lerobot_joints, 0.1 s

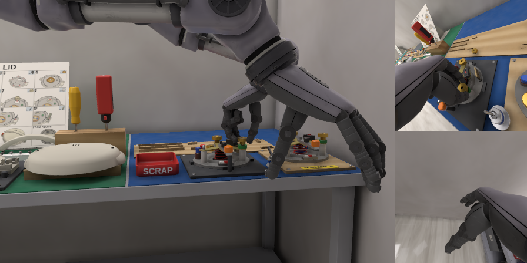R joints 28 -15 58 161 50 -170, 622 -8 113, 0 0 -100, 100 0 0, 96, tips 15 -12 123, 26 105 124, 5 106 125, -16 106 122, -40 102 103. L joints 35 11 34 -7 -103 154, 433 450 67, 0 0 -100, 95 -30 0, 19, tips 15 -28 124, 22 -62 126, 5 -62 125, -12 -42 56, -28 -39 52. Torso joints 756. Base. Camera 627 -523 253, -30 94 -17, 95 30 -1
{"right_j1.pos": 28.3, "right_j2.pos": -15.0, "right_j3.pos": 57.6, "right_j4.pos": 160.6, "right_j5.pos": 50.2, "right_j6.pos": -169.6, "right_grip.pos": 100, "right_thumb_x.pos": 15.0, "right_thumb_y.pos": -12.0, "right_thumb_z.pos": 123.1, "right_index_x.pos": 25.9, "right_index_y.pos": 105.4, "right_index_z.pos": 124.4, "right_middle_x.pos": 5.0, "right_middle_y.pos": 106.3, "right_middle_z.pos": 125.3, "right_ring_x.pos": -16.1, "right_ring_y.pos": 106.2, "right_ring_z.pos": 121.7, "right_little_x.pos": -39.7, "right_little_y.pos": 102.0, "right_little_z.pos": 103.2, "left_j1.pos": 34.9, "left_j2.pos": 11.3, "left_j3.pos": 34.0, "left_j4.pos": -6.7, "left_j5.pos": -102.9, "left_j6.pos": 153.6, "left_grip.pos": 19, "left_thumb_x.pos": 15.3, "left_thumb_y.pos": -28.3, "left_thumb_z.pos": 124.0, "left_index_x.pos": 21.8, "left_index_y.pos": -62.1, "left_index_z.pos": 125.6, "left_middle_x.pos": 5.0, "left_middle_y.pos": -62.0, "left_middle_z.pos": 124.9, "left_ring_x.pos": -11.7, "left_ring_y.pos": -42.0, "left_ring_z.pos": 55.9, "left_little_x.pos": -27.6, "left_little_y.pos": -39.5, "left_little_z.pos": 51.5, "t1.pos": 755.7, "forward.pos": 0.0, "left.pos": 0.0, "turn_left.pos": 0.0}

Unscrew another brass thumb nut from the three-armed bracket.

{"right_j1.pos": 28.3, "right_j2.pos": -14.9, "right_j3.pos": 57.6, "right_j4.pos": 160.6, "right_j5.pos": 50.2, "right_j6.pos": -169.6, "right_grip.pos": 100, "right_thumb_x.pos": 15.0, "right_thumb_y.pos": -12.0, "right_thumb_z.pos": 123.1, "right_index_x.pos": 25.9, "right_index_y.pos": 105.4, "right_index_z.pos": 124.4, "right_middle_x.pos": 5.0, "right_middle_y.pos": 106.3, "right_middle_z.pos": 125.3, "right_ring_x.pos": -16.1, "right_ring_y.pos": 106.2, "right_ring_z.pos": 121.8, "right_little_x.pos": -39.7, "right_little_y.pos": 102.0, "right_little_z.pos": 103.2, "left_j1.pos": 34.3, "left_j2.pos": 11.2, "left_j3.pos": 34.9, "left_j4.pos": -7.4, "left_j5.pos": -102.9, "left_j6.pos": 152.6, "left_grip.pos": 5, "left_thumb_x.pos": 15.3, "left_thumb_y.pos": -31.3, "left_thumb_z.pos": 123.1, "left_index_x.pos": 21.8, "left_index_y.pos": -60.1, "left_index_z.pos": 124.6, "left_middle_x.pos": 5.0, "left_middle_y.pos": -61.0, "left_middle_z.pos": 123.9, "left_ring_x.pos": -11.7, "left_ring_y.pos": -43.0, "left_ring_z.pos": 55.9, "left_little_x.pos": -27.6, "left_little_y.pos": -40.4, "left_little_z.pos": 50.6, "t1.pos": 755.8, "forward.pos": 0.0, "left.pos": 0.0, "turn_left.pos": 0.0}
